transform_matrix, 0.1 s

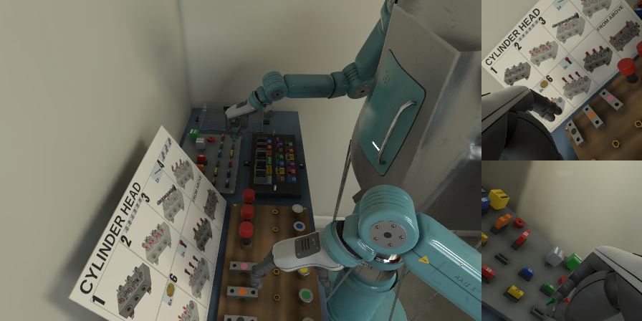R 463 -288 58, 9 0 -100, 99 -10 9, 0, tips 15 39 124, 16 54 125, 6 45 63. L 306 274 147, -3 0 -100, -100 0 3, 96, tips 15 12 123, 21 -106 124, 4 -106 125. Base. Camera 374 547 647, 6 -76 -64, -100 -8 0
right matrix: 0.099 0.991 0.095 0.463 0.995 -0.099 -0.005 -0.288 0.005 0.095 -0.995 0.058; gripper: 0.000; thumb: 0.015 0.039 0.124; index: 0.016 0.054 0.125; middle: 0.006 0.045 0.063
left matrix: 0.000 -1.000 -0.029 0.306 -1.000 0.000 0.000 0.274 0.000 0.029 -1.000 0.147; gripper: 0.096; thumb: 0.015 0.012 0.123; index: 0.021 -0.106 0.124; middle: 0.004 -0.106 0.125
base: 0.000 0.000 0.000

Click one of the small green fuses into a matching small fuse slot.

right matrix: 0.099 0.991 0.094 0.429 0.995 -0.099 -0.004 -0.277 0.005 0.093 -0.996 0.072; thumb: 0.015 0.047 0.121; index: 0.017 0.047 0.122
left matrix: 0.000 -1.000 -0.028 0.306 -1.000 0.000 0.000 0.274 0.000 0.028 -1.000 0.147
